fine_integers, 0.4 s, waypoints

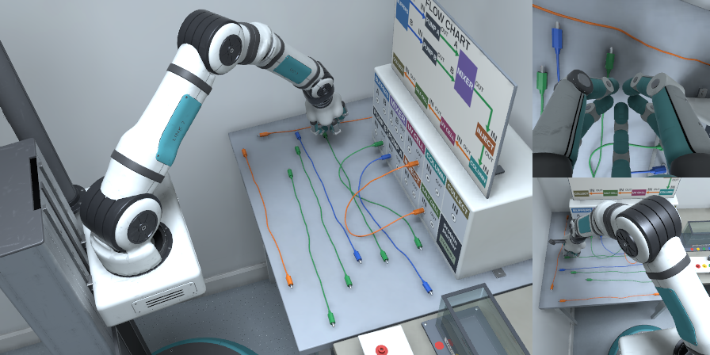R 636 381 79, 26 32 -91, 68 -73 -6, 18, tips 0 -18 145, 15 -5 145, 9 13 145, -10 13 145, -17 -5 145. Camera 163 -771 1170, 16 68 -72, 94 -33 -10
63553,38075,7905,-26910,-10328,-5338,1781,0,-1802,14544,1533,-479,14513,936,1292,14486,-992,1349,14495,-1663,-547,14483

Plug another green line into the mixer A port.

63140,38854,5564,-25095,-15661,-2182,2340,0,-1958,14664,1904,-601,14628,1167,1633,14601,-1135,1595,14615,-1905,-629,14650
